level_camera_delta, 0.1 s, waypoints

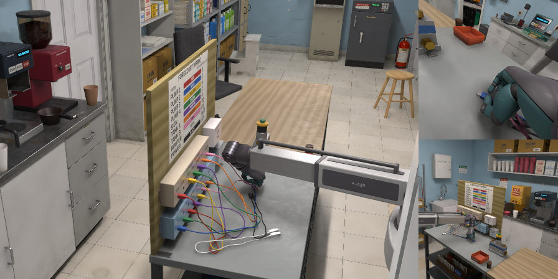R 207 1012 1876, -5 95 32, 100 2 9, 0, tips 17 37 104, 19 59 104, 6 36 87, -9 31 79, -18 32 70. Base. Camera 1028, 1 40 92, 100 -2 0

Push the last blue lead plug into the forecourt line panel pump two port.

R503505504500499501507t500491501i499508502m500500500r500500500l501500501 B500500500
